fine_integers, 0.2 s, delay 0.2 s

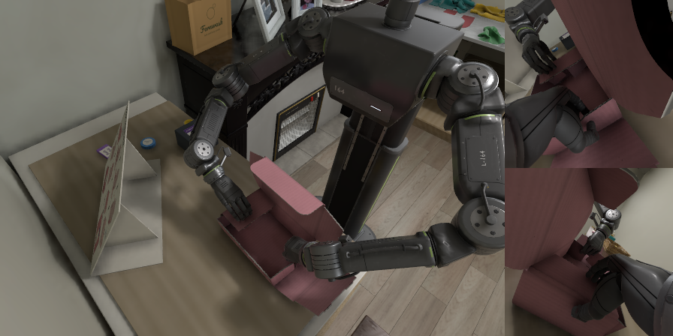R 478 -86 89, -17 31 -93, 12 95 30, 52, tips 13 6 104, 18 71 106, 4 68 102, -10 73 102, -23 74 92. L 448 123 49, -21 7 -97, -1 100 7, 0, tips 15 -29 90, 17 -41 89, 5 -37 52, -9 -36 47, -18 -35 43. Base. Camera 824 305 824, -48 -49 -73, -73 69 2
47776,-8580,8881,-1374,-29166,-4624,5151,1257,585,10440,1773,7148,10567,370,6842,10188,-1028,7254,10201,-2314,7413,9193,44753,12272,4877,216,-29241,-1013,0,1466,-2907,8984,1657,-4104,8902,519,-3750,5247,-864,-3566,4671,-1834,-3495,4286,0,0,0

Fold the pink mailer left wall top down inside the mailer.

47576,-8696,7145,-750,-29165,-3113,2905,1491,4145,9662,1674,5475,10369,395,6095,10426,-1023,6605,10195,-2305,6755,9211,44806,12309,4508,195,-29195,-1025,52,1682,-4707,8027,1966,-2847,8097,512,-3752,5240,-897,-3507,4728,-1800,-3494,4286,-5,3,-1
